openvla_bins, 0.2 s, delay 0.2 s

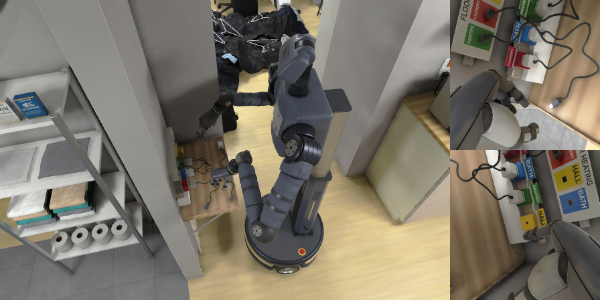R -100 -108 1670, -21 40 89, -69 59 -43, 96, tips 15 -11 123, 23 100 126, 6 104 125, -10 40 66, -21 40 59. L -27 173 1436, -9 86 51, 91 27 -30, 15, tips 15 -26 124, 15 -68 125, 7 -44 74, -10 -40 66, -22 -39 60. Base. Camera 1385, -6 -63 -78

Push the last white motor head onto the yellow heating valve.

139 133 136 136 141 145 173 128 135 128 128 123 128 128 120 128 128 128 128 128 128 128 128 128 128 128 128 128 41 128 128 128 128 128 128 128 128 128 128 128 128 128 128 128 128 128 128
